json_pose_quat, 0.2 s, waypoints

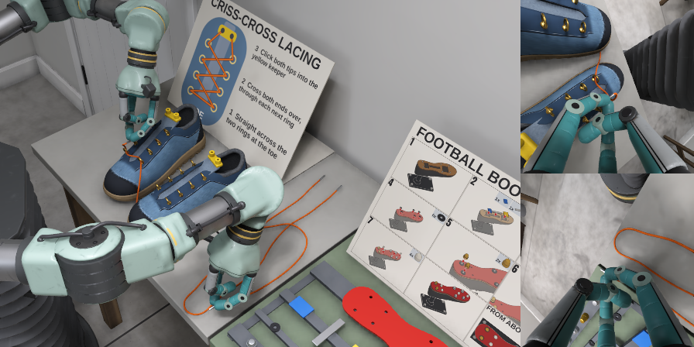R 552 -309 54, -38 -18 -91, 82 39 -42, 8, tips 0 24 111, 5 1 143, -5 1 143. L 459 108 117, -30 -41 -86, -73 -48 48, 9, tips 0 -28 102, 4 -1 145, -5 -1 145. Base. Camera 461 -954 1000, 18 69 -70, 97 -26 0
{"right": {"position": [0.552, -0.309, 0.054], "rotation": [0.113, -0.524, -0.825, 0.180], "gripper": 0.008, "thumb": [0.000, 0.024, 0.111], "index": [0.005, 0.001, 0.143], "middle": [-0.005, 0.001, 0.143]}, "left": {"position": [0.459, 0.108, 0.117], "rotation": [0.260, 0.860, -0.436, -0.042], "gripper": 0.009, "thumb": [0.000, -0.028, 0.102], "index": [0.004, -0.001, 0.145], "middle": [-0.005, -0.001, 0.145]}, "base": [0.000, 0.000, 0.000]}

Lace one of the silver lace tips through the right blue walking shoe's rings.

{"right": {"position": [0.521, -0.331, 0.106], "rotation": [0.100, -0.515, -0.837, 0.154], "gripper": 0.012, "thumb": [0.000, 0.024, 0.112], "index": [-0.009, 0.001, 0.134], "middle": [0.009, -0.001, 0.134]}, "left": {"gripper": 0.020, "index": [-0.012, 0.001, 0.135], "middle": [0.013, 0.002, 0.134]}}
